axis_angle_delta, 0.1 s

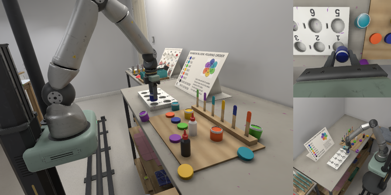R 468 147 84, 0 0 -100, 6 -100 0, 43. Base. Camera 208 -686 383, 24 91 -33, 95 -29 -11

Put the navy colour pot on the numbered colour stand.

position: 0.4 1.6 -0.4; rotation: 0.66 -0.61 0.43 0.2; gripper: 3.0
base: 0.0 0.0 0.0
